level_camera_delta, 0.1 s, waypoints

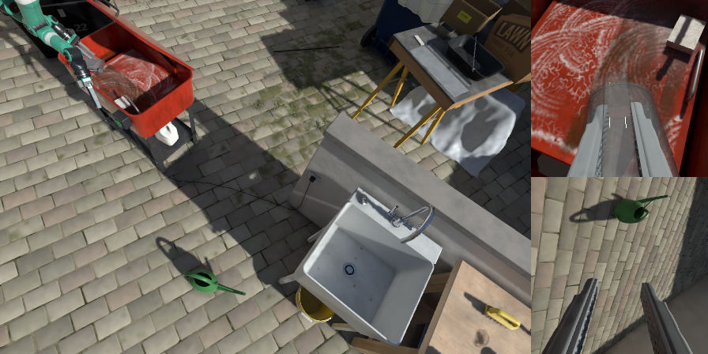R -693 1242 944, 31 75 -59, 53 -65 -54, 44. L -941 1441 1483, 63 76 -15, -23 0 -97, 22. Base. Camera 1730, 12 90 43, 99 -13 0

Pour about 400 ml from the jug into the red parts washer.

R500500500501500500500 L497499503500498498479 B500500500
